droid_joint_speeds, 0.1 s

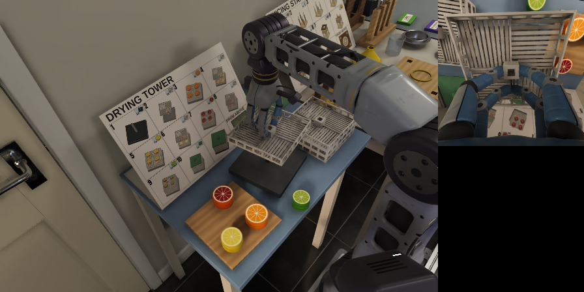R joints 12 -5 97 0 88 -111, 677 -81 961, 1 0 -100, -15 99 0, 21, tips 18 -18 147, 18 19 147, -18 7 143, -18 -7 143. Torso joints 79. Camera 301 393 1538, 52 -44 -73, -71 -70 -9

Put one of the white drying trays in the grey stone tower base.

[-0.05, 0.01, 0.05, -0.08, -0.03, 0.05, 0.95, 0.000, 0.000, 0.000, 0.000, 0.000, 0.000, 0.000, 0.000, 0.000, 0.000, 0.000, 0.000, 0.000]
